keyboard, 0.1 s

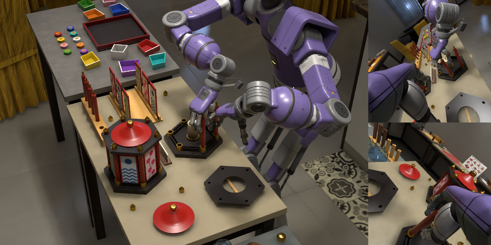R 44 1176 1492, -3 100 -1, -72 -3 -69, 28, tips 15 26 125, 24 68 125, 7 68 125, -10 41 64. L 124 1047 1291, -1 100 0, 69 0 -72, 96, tips 15 12 123, 21 -106 124, 4 -106 125, -13 -107 122. Base. Camera 1270, -1 61 79, 100 2 0

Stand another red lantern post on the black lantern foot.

R> r8
